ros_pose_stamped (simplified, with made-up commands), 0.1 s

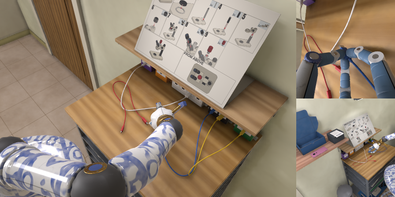R 556 77 906, 25 71 -66, -13 -65 -75, 4, tips 0 -10 143, 10 4 144, -9 4 143. Camera 259 -422 1655, 30 60 -75, 90 -44 0
pose: {position: {x: 0.5564, y: 0.0772, z: 0.9056}, orientation: {x: -0.904, y: 0.112, z: -0.091, w: 0.401}}
gripper: {position: 0.0039}
thumb: {thumb_x: 0.0000, thumb_y: -0.0097, thumb_z: 0.1430}
index: {index_x: 0.0100, index_y: 0.0041, index_z: 0.1436}
middle: {middle_x: -0.0087, middle_y: 0.0036, middle_z: 0.1435}

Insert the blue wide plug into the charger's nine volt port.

pose: {position: {x: 0.5583, y: 0.0788, z: 0.9283}, orientation: {x: -0.908, y: 0.085, z: -0.159, w: 0.378}}
gripper: {position: 0.0118}
thumb: {thumb_x: 0.0000, thumb_y: 0.0054, thumb_z: 0.1339}
index: {index_x: -0.0170, index_y: -0.0069, index_z: 0.1236}
middle: {middle_x: 0.0173, middle_y: -0.0065, middle_z: 0.1244}
